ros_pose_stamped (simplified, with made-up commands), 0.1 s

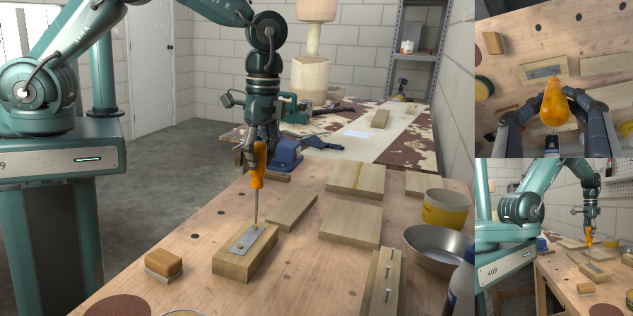R 294 413 187, 0 0 -100, -58 81 0, 19, tips 0 -17 122, 10 18 122, -10 15 122. Camera 890 146 417, -88 33 -33, 34 94 3
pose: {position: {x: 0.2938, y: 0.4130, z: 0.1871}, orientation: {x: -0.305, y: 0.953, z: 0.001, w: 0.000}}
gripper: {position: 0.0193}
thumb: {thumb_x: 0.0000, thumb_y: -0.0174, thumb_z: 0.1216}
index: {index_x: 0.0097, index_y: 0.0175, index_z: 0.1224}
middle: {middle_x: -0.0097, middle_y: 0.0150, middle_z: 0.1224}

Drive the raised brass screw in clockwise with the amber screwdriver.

pose: {position: {x: 0.2939, y: 0.4138, z: 0.1873}, orientation: {x: -0.507, y: 0.862, z: 0.001, w: -0.001}}
gripper: {position: 0.0041}
thumb: {thumb_x: 0.0000, thumb_y: 0.0060, thumb_z: 0.1111}
index: {index_x: 0.0097, index_y: -0.0053, index_z: 0.1125}
middle: {middle_x: -0.0097, middle_y: -0.0017, middle_z: 0.1155}
